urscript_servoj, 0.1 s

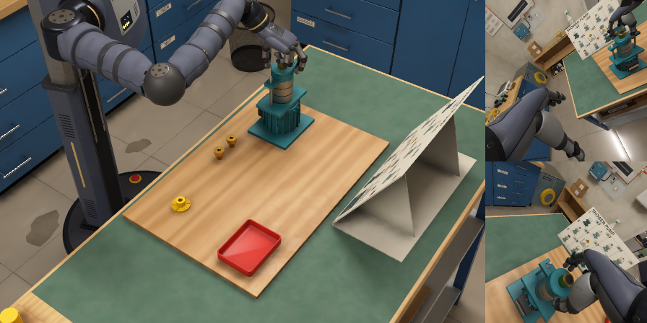R joints 90 25 -80 103 57 -88 70, 564 -30 227, 0 0 -100, 100 9 0, 62, tips 15 8 124, 23 86 125, 6 86 126, -10 40 66, -22 39 60. L joints 83 87 -46 130 93 -88 34, 393 328 332, 0 0 -100, -99 17 0, 96, tips 15 12 123, 21 -106 124, 4 -106 125, -13 -107 122, -28 -104 102. Torso joints 725. Base. Camera 908 -1399 1261, -23 68 -70, 96 29 -3
servoj([1.5647, 0.4415, -1.3897, 1.7988, 0.9914, -1.5358, 1.2251]) # right
rq_move(90) # right
set_thumb([0.015, 0.008, 0.124]) # right
set_index([0.023, 0.086, 0.125]) # right
set_middle([0.006, 0.086, 0.126]) # right
set_ring([-0.010, 0.040, 0.066]) # right
set_little([-0.022, 0.039, 0.060]) # right
servoj([1.4547, 1.5211, -0.8081, 2.2725, 1.6268, -1.5322, 0.5993]) # left
rq_move(0) # left
set_thumb([0.015, 0.012, 0.123]) # left
set_index([0.021, -0.106, 0.124]) # left
set_middle([0.004, -0.106, 0.125]) # left
set_ring([-0.013, -0.107, 0.122]) # left
set_little([-0.028, -0.104, 0.102]) # left
set_torso([0.725])
set_base([0.000, 0.000, 0.0000])

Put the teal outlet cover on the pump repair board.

servoj([1.5458, 0.4414, -1.3941, 1.8035, 0.9725, -1.5300, 1.2304]) # right
rq_move(112) # right
set_thumb([0.015, 0.013, 0.124]) # right
set_index([0.023, 0.081, 0.125]) # right
set_middle([0.006, 0.081, 0.126]) # right
set_little([-0.021, 0.039, 0.059]) # right
servoj([1.4551, 1.5212, -0.8071, 2.2713, 1.6288, -1.5348, 0.5979]) # left
set_torso([0.724])
set_base([0.000, 0.000, -0.0003])
